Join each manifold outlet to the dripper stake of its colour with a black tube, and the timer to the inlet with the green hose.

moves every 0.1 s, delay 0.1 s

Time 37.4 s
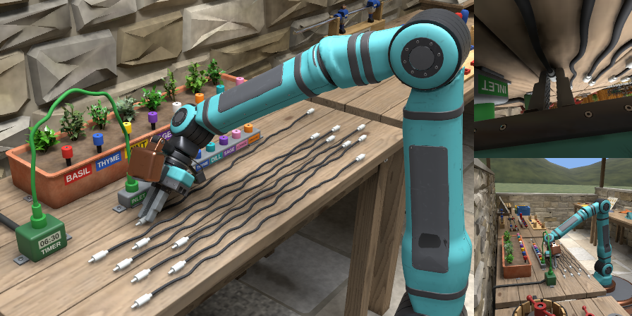C528 R451683520456571445578500438011

hold
R500490501501500500500
R500477501502500500500
R500464501509499499500
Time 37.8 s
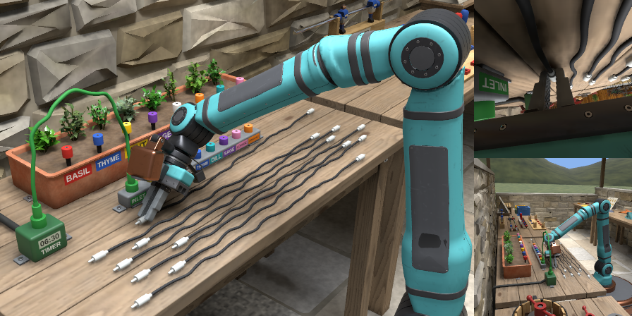C528 R451680520456571445578500438010

R500458502515498498500
R501456504521498497500
R502457507523497496500
R505459512524497496500
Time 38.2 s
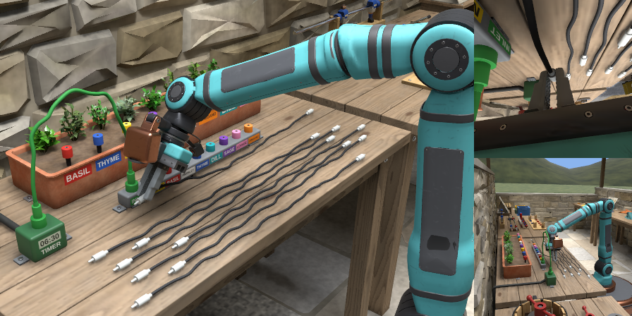C528 R452666521459582460580511441010

R507462518524496495500
R510467524523496494500
R512472529523496493500
R514479534523496493500
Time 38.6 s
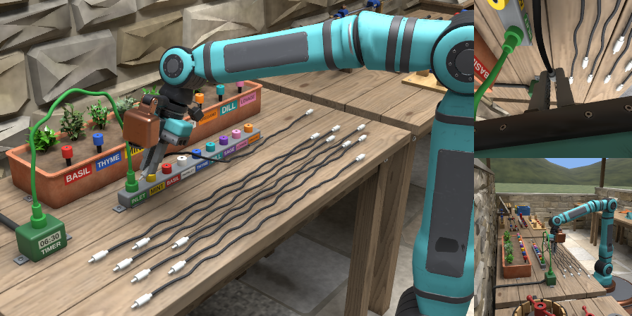C528 R455654528466593483584521449010

R515484536523496492500
R516490538523495491500
R517493539523495491500
R517497540523495490500
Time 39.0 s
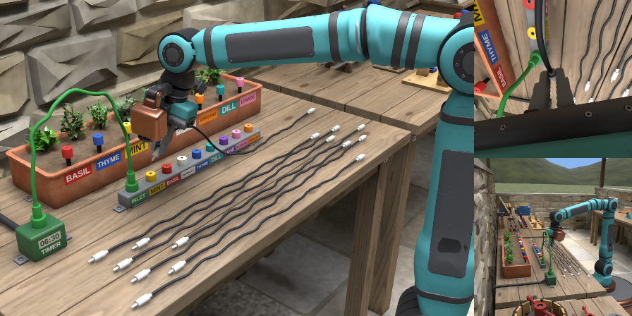C528 R460649540475597507588525460010

R518499540522496489500
R517501540522496488500
R517501540522496488500
R517502540521496487500
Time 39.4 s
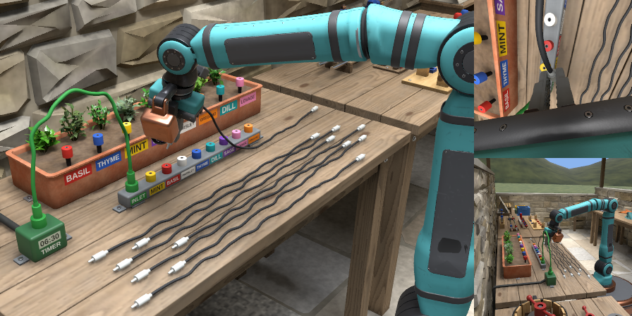C528 R466648553487594531593523471010

R517502539521496487500
R517504539520496486500
R517505539520496486500
R517508540520496485500
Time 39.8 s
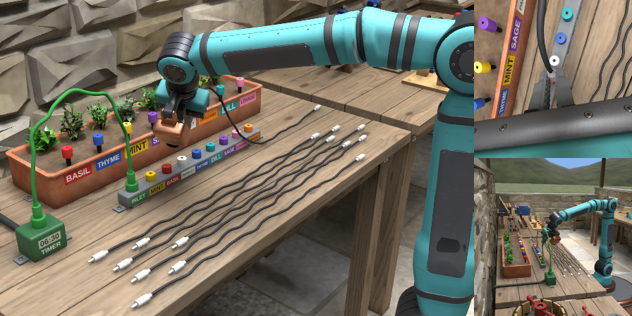C528 R472648566498585552597514480010

R517511539519497485500
R516519537516498487500
R515527533512499490500
R510532523507499494500
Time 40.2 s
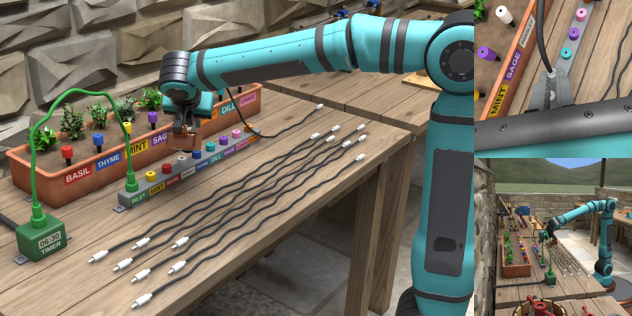C528 R478653579509573568599502485010

R505529513
R502519504
R501510501
hold
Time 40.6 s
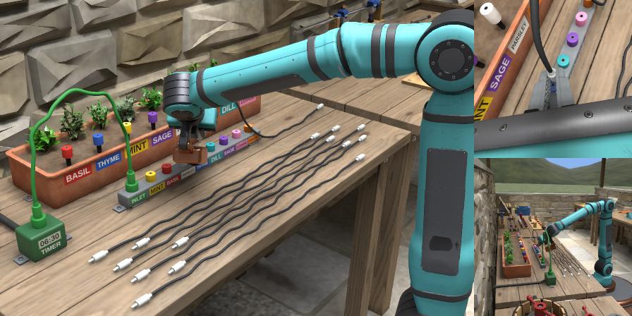C528 R479661582510571570599500486010

hold
R499501501
hold
hold
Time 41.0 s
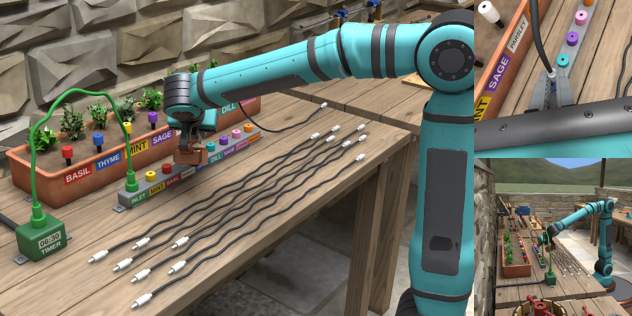C528 R479661582510571570599500485010

hold
hold
hold
hold
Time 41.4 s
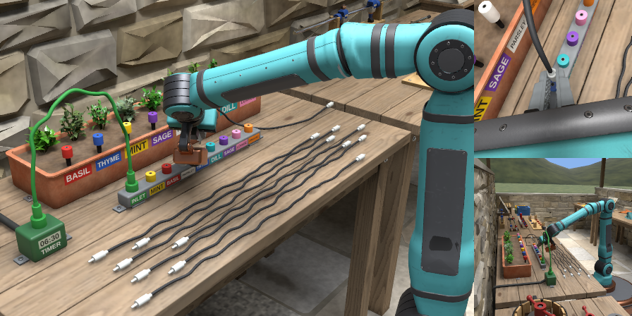C528 R479661582510571570599500485010

hold
hold
hold
hold
